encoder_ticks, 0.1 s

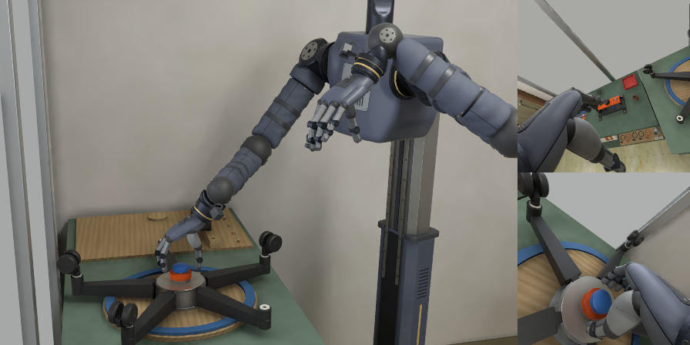R joints 35 10 -54 71 -2 -74 72, 596 -85 110, 0 -1 -100, 93 -38 0, 69, tips 16 5 124, 21 89 126, 4 89 125, -12 89 121, -27 90 109. L joints 43 71 -14 130 71 -97 42, 440 330 509, 0 0 -100, -100 0 0, 96, tips 15 12 123, 21 -106 124, 4 -106 125, -13 -107 122, -28 -104 102. Torso joints 900. Base. Camera 1241 1353 796, -50 -82 -27, -86 52 2
2441,2162,1434,2861,2023,1204,2872,69,16,5,124,21,89,126,4,89,125,-12,89,121,-27,90,109,2542,2861,1893,3523,2861,949,2524,96,15,12,123,21,-106,124,4,-106,125,-13,-107,122,-28,-104,102,900,0,0,2048

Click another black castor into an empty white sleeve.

2422,2203,1447,2943,2024,1138,2903,68,16,5,124,21,89,126,4,89,125,-12,89,121,-27,90,109,2543,2860,1892,3525,2861,948,2526,96,15,12,123,21,-106,124,4,-106,125,-13,-107,122,-28,-104,102,901,0,0,2048
